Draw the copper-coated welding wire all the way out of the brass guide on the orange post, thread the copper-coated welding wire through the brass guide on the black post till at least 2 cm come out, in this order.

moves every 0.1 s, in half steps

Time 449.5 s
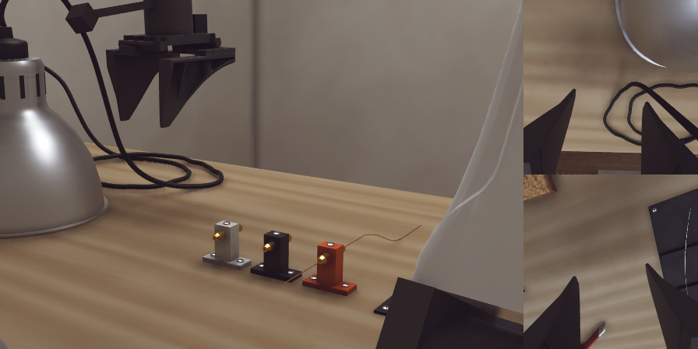C514 R574537369498600499427499569075 L466538469500600498427501568075

L500500500500500500460
L510498490504498498460
L528496471509498495464
L547496448511496492500
L562494430515494490500
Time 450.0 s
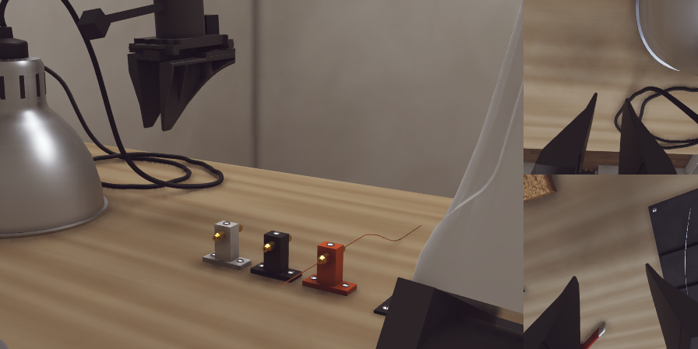C514 R574537369498600499427499568075 L472539462503600502425500567030

L570492424515492490500
L572494423514492488500
L571504421513492491500
L570518419513492495500
L574518422512494493500
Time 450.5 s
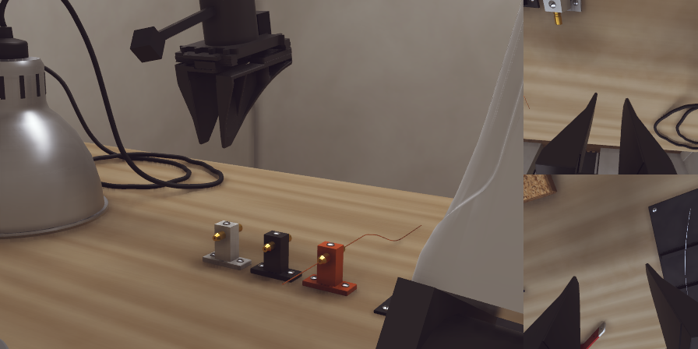C514 R574537369498600499427499568075 L490540442509599513422499562030

L581514422515494490500
L585516422515492490500
L585516422515492490500
L581518422514492488500
L578520421514492488500
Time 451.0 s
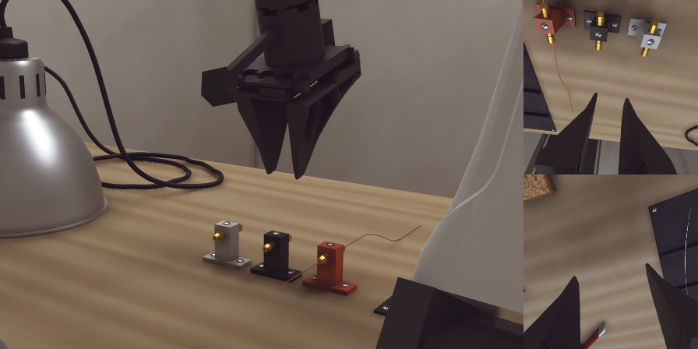C514 R574537369498600499427499568075 L508543423516596524418499558030

L575524428512492489500
L569528438510494490500
L557528449510496493500
L540526465508496493500
L527518479
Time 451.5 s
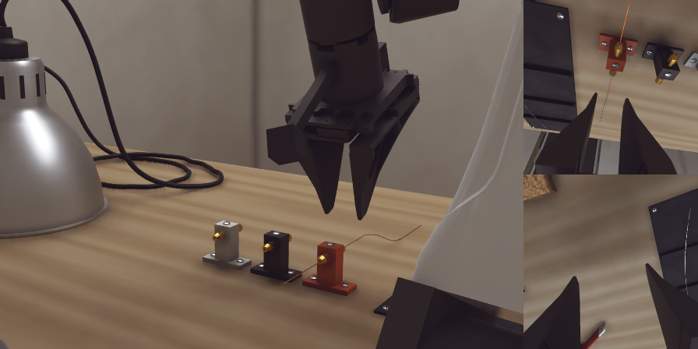C514 R574537369498600499427499568075 L520549411520593531416500555030

hold
hold
hold
L505524509501496502500
L500544516498492505487
L500554516
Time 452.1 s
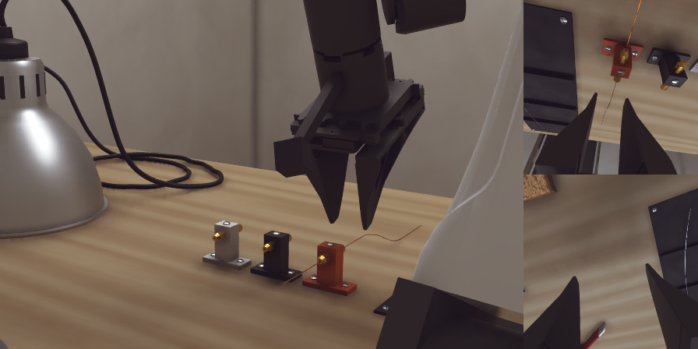C514 R574537369498600499427499568075 L520551411519593531416499553026

L500554516497494504500
L500548513497496504500
L499542510
L498532505
hold
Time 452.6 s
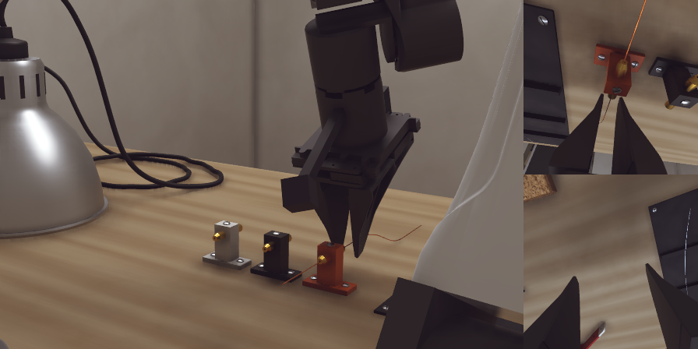C514 R574537369498600499427499569075 L521558414517593531414499551017

L498518501499500503500
hold
L498516501499500503483
hold
hold
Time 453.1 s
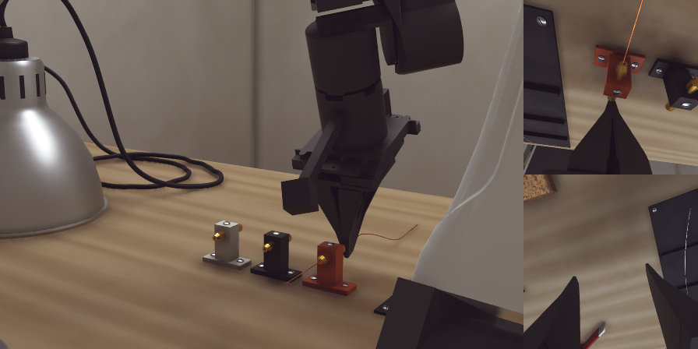C514 R574537369498600499427499568075 L521559414517593531414499551000

hold
hold
L507510505500500500500
L516506512
L523506531501502502500
L529508553503502505500
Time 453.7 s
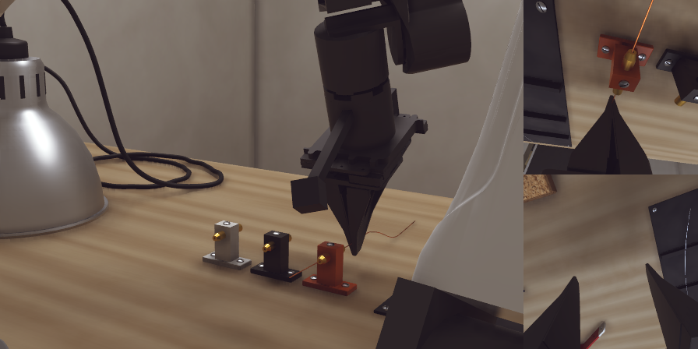C514 R574537369498600499427499568075 L523559417517593532415498552000

L534506563502500508500
L536506562
L530506552501500506500
L520508537
L510510522
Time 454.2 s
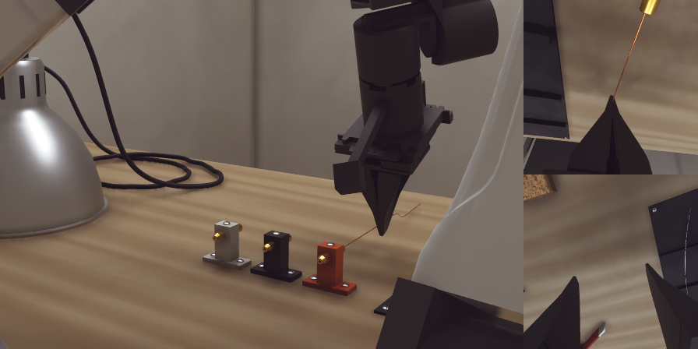C514 R574537369498600499427499568075 L531558429515593533414495551000

hold
hold
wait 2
L498510501500502504521
hold
hold
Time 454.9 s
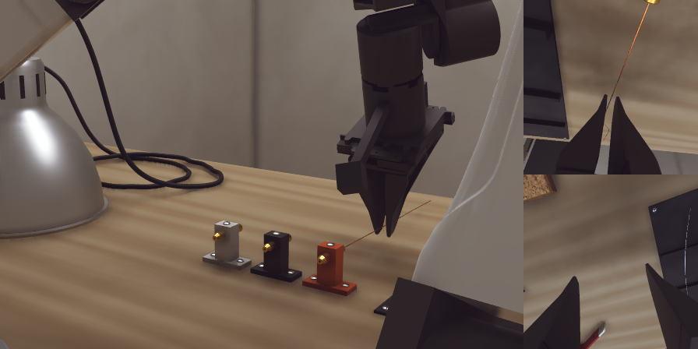C514 R574537369498600499427499568075 L531559430514593533414495551020

hold
L496508502
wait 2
L495498487499502498500
L491488471499502494500
L477486458499500494500
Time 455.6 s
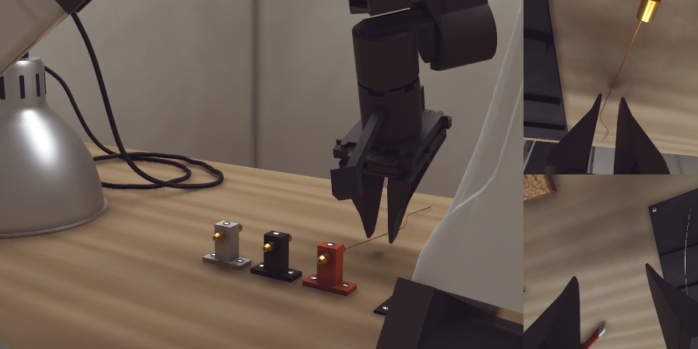C514 R574537369498600499427499568075 L530559427515593533415496552021

L472480445498500492500
L471478438
L473478442499500489500
L478482455
L484486470498498492500
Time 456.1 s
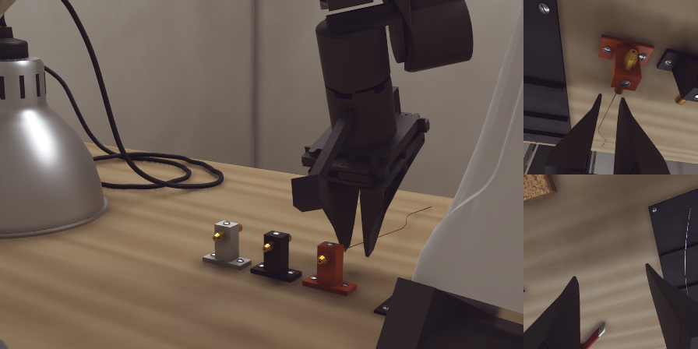C514 R574537369498600499427499569075 L523558414518593531415499552021

L491490484
hold
hold
hold
L505486497500500496479
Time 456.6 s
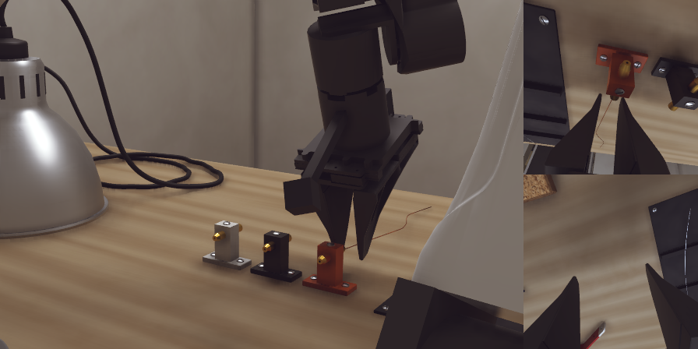C514 R574537369498600499427499569075 L521558413518593531415499552017

hold
L505486497
hold
L506488499
L509496504
L513504511501500497500
L516506521501500502500
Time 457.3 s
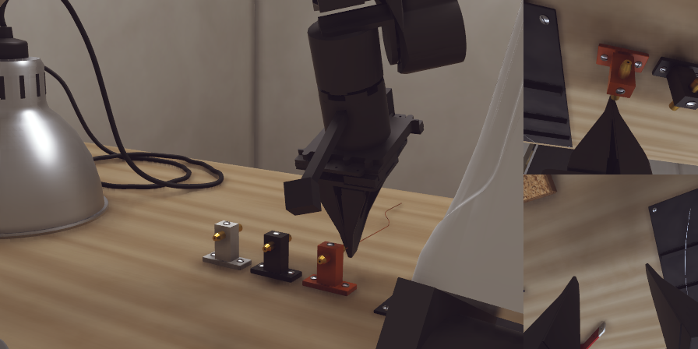C514 R574537369498600499427499568075 L521559414518593531415499552000

L516508530500500504500
L518510533500500504500
L515508533502500504500
L511498533503500501500
L498488535502500499500
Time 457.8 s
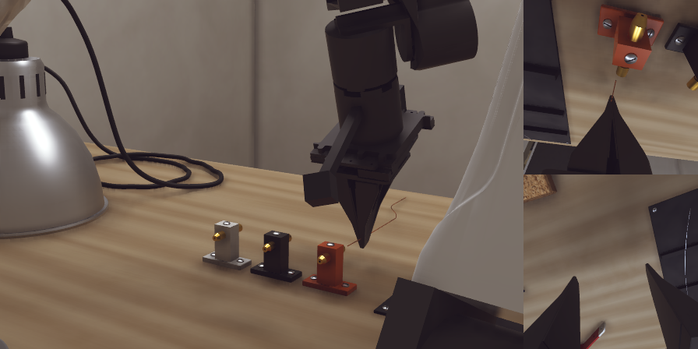C514 R574537369498600499427499568075 L525558421517593532414498552000

L473490542
L451492544503500501500
L447488536
L464482522
L482482505
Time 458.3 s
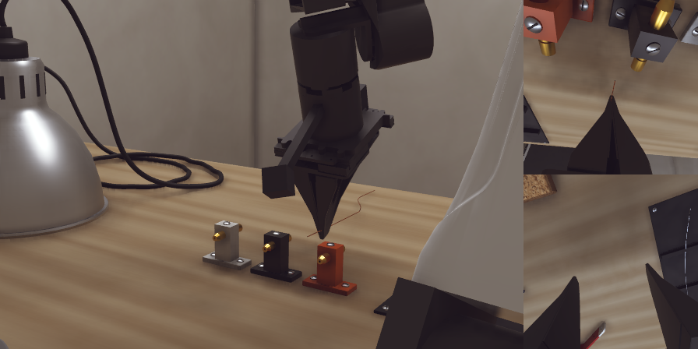C514 R574537369498600499427499568075 L516559429515593533414495551000

L492486493
L495490491500500496500
L496490488
hold
hold
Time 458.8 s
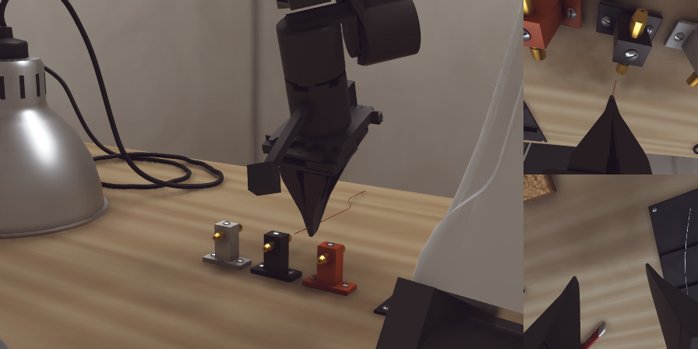C514 R574537369498600499427499569075 L514558427515593533415495552000

hold
L501490493500500496500
L498492492
L499492494
hold
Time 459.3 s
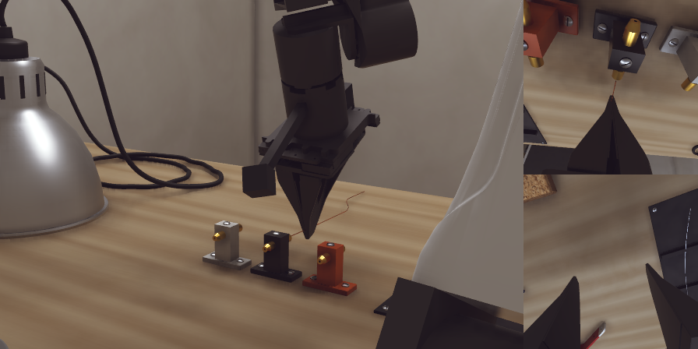C514 R574537369498600499427499568075 L513559427515593533415495552000

hold
L500490491500500496500
L497490486
L496490484499498494500
L498488483500498491500
L497488481
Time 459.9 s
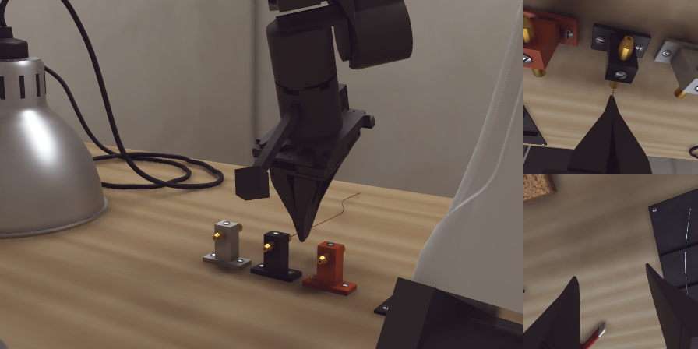C514 R574537369498600499427499568075 L511559424515593533415496552000

L495488478500500491500
L496488480
L496490484
hold
L502490495
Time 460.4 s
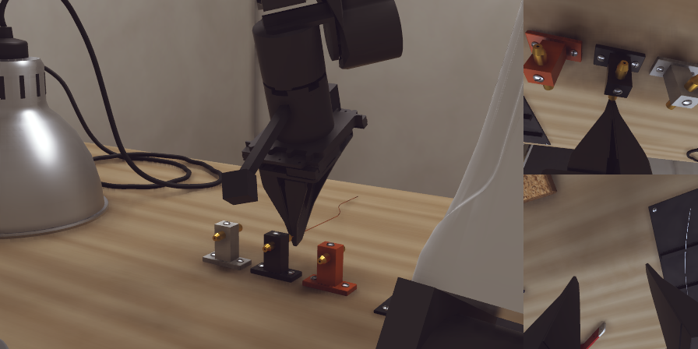C514 R574537369498600499427499569075 L509558421517593532415497552000

hold
hold
L504490498500498496517
hold
hold
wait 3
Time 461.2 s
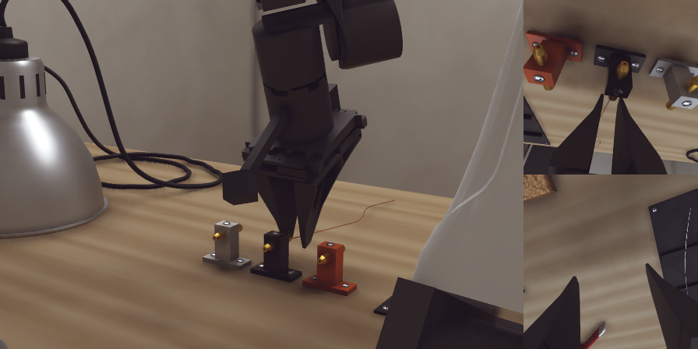C514 R574537369498600499427499569075 L509558421517593532415497552017

L506500511500500500500
L510508522501500506500
L518512529501500506500
L522512536501500506500
L519512540
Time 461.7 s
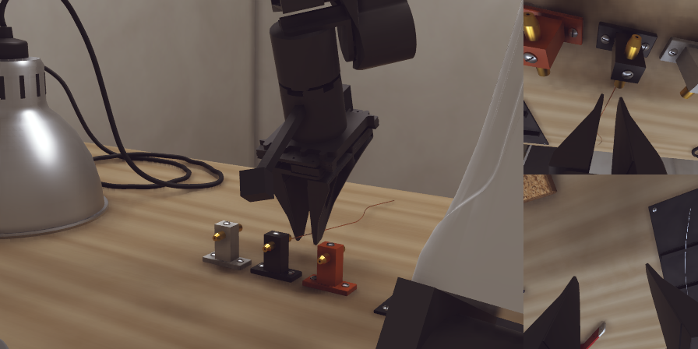C514 R574537369498600499427499569075 L513559426515593533415495552017

L520510537501500506500
L518510533
L515508528
L508506519
L503506510
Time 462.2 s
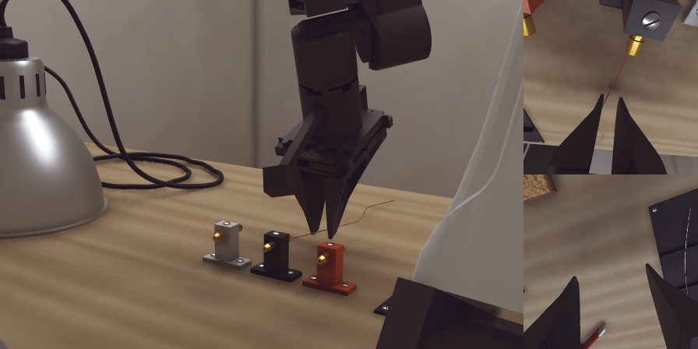C514 R574537369498600499427499569075 L516560432513593534414494551017

hold
hold
L499506503500500504483
hold
hold
hold
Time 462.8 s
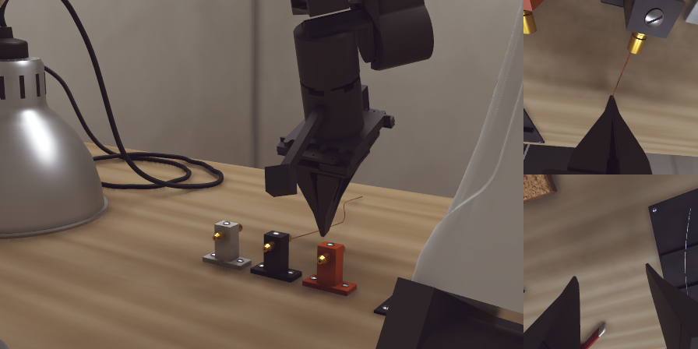C514 R574537369498600499427499569075 L517560432513593534415493552000

L495502498499500503500
L492492489500500500500
L489486483499500498500
L487484475499500494500
L488482470500500491500
L488484465
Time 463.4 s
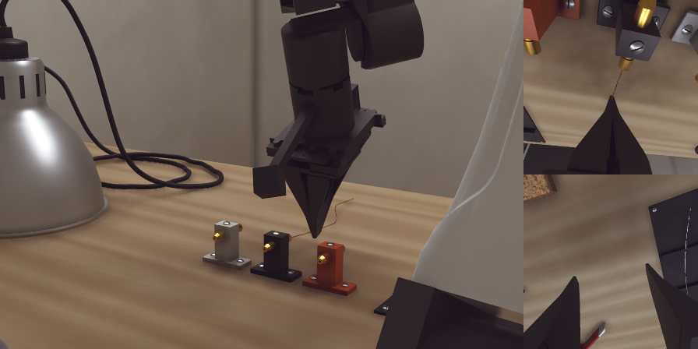C514 R574537369498600499427499569075 L514559428515593534414495552000

L486486466499500494500
L483490468
L484492470
L487492471499500494500
L490492478
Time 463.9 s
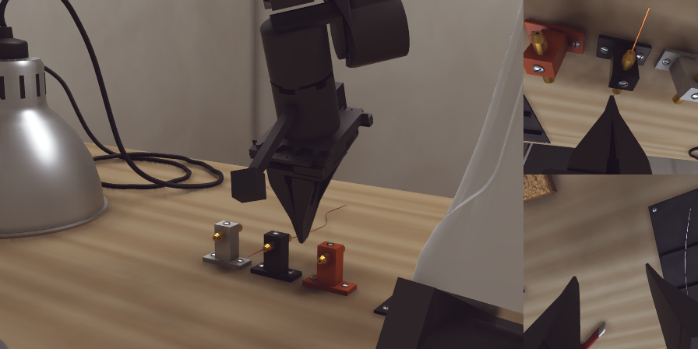C514 R574537369498600499427499568075 L510558422517593533415497552000

hold
hold
hold
L502494495499498498526
hold
L502494495
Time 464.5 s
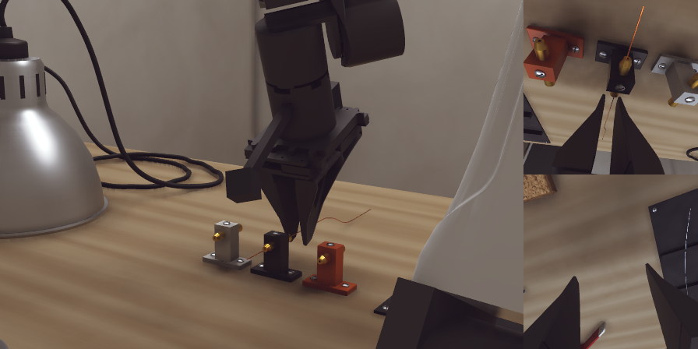C514 R574537369498600499427499569075 L510558421517593533414497552024

hold
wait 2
L504472500497500495500
L506448506496500493500
L503422505496502493500
L495408507497500495540
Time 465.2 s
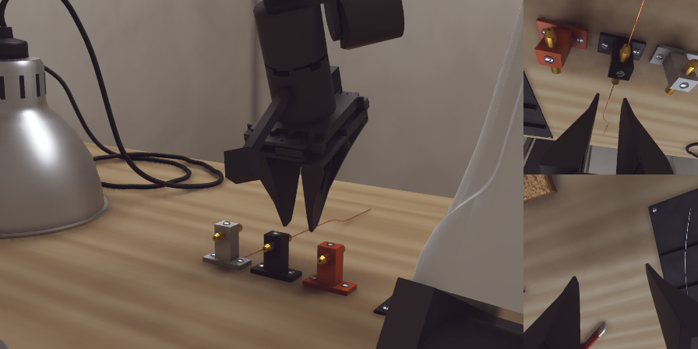C514 R574537369498600499427499569075 L510553422518593531415499552026

L467410511498500496540
L441420516497500499538
L418434521
L406452524
L400470525500502500500
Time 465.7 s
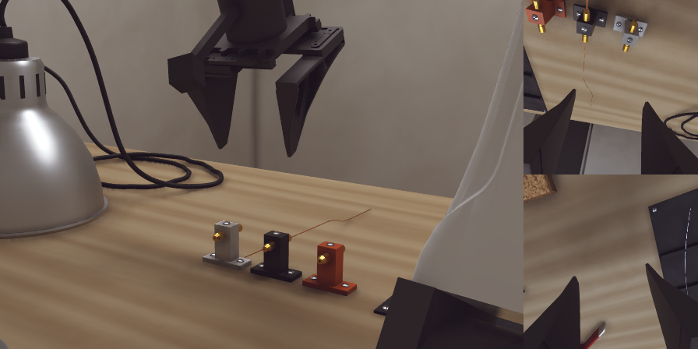C514 R574537369498600499427499568075 L497536426519593531414501551075

L404482525
L418490521499502498500
L439496517
L462498509
hold
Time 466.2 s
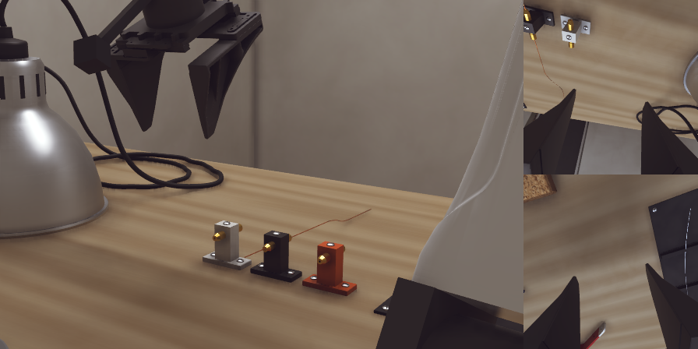C514 R574537369498600499427499569075 L479534431519593531414500552075

hold
hold
hold
hold
hold
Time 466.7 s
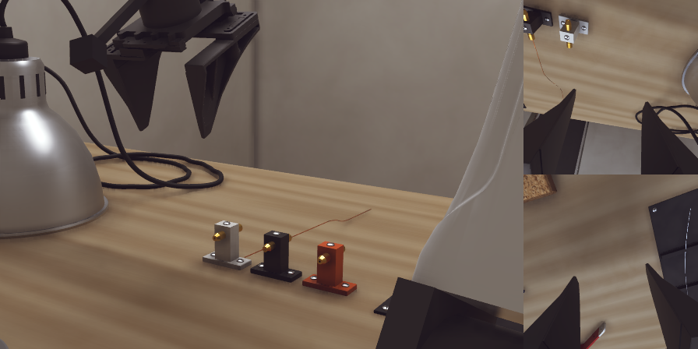C514 R574537369498600499427499568075 L479534431519593531414500552075

hold
hold
hold
hold
hold
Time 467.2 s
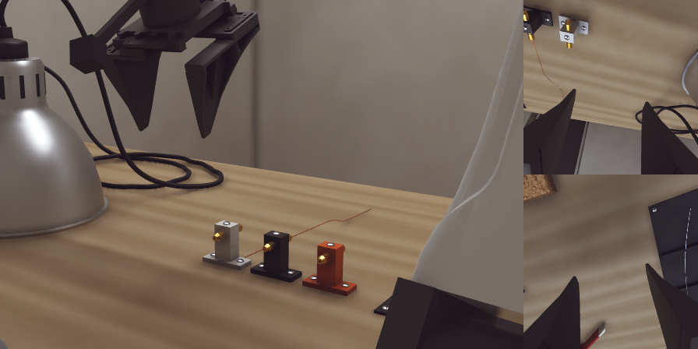C514 R574537369498600499427499569075 L479534431519593531414500552075

done
